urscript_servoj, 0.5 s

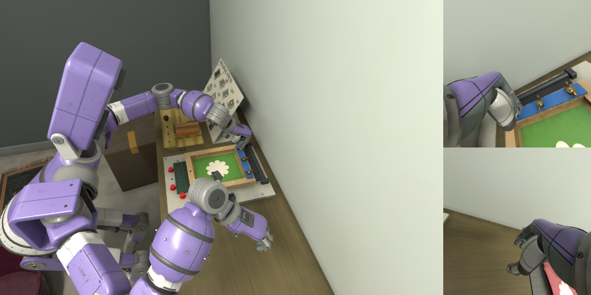R joints 119 64 -58 109 62 -100 59, 551 -327 192, 0 0 -100, 91 -41 0, 46, tips 15 17 125, 21 77 126, 4 77 126, -13 77 122. L joints 125 30 -84 85 56 -78 64, 667 104 90, 0 -1 -100, -99 -13 0, 0, tips 21 -44 80, 18 -42 122, 6 -44 74, -10 -40 66. Torso joints 289. Base. Camera 412 -585 822, 16 69 -71, 97 -23 0
servoj([2.0853, 1.1116, -1.0119, 1.8961, 1.0780, -1.7461, 1.0275]) # right
rq_move(134) # right
set_thumb([0.015, 0.017, 0.125]) # right
set_index([0.021, 0.077, 0.126]) # right
set_middle([0.004, 0.077, 0.126]) # right
set_ring([-0.013, 0.077, 0.122]) # right
servoj([2.1737, 0.5292, -1.4648, 1.4903, 0.9853, -1.3685, 1.1249]) # left
rq_move(255) # left
set_thumb([0.021, -0.044, 0.080]) # left
set_index([0.018, -0.042, 0.122]) # left
set_middle([0.006, -0.044, 0.074]) # left
set_ring([-0.010, -0.040, 0.066]) # left
set_torso([0.289])
set_base([0.000, 0.000, 0.0000])

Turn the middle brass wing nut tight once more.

servoj([2.0870, 1.1112, -1.0109, 1.8961, 1.0791, -1.7477, 1.0273]) # right
rq_move(133) # right
set_thumb([0.015, 0.016, 0.125]) # right
set_middle([0.004, 0.078, 0.126]) # right
set_ring([-0.013, 0.076, 0.122]) # right
servoj([2.1906, 0.3629, -1.4863, 1.3546, 0.9173, -1.5905, 1.4613]) # left
set_index([0.017, -0.048, 0.124]) # left
set_middle([0.006, -0.044, 0.075]) # left
set_base([0.000, 0.000, 0.0006])
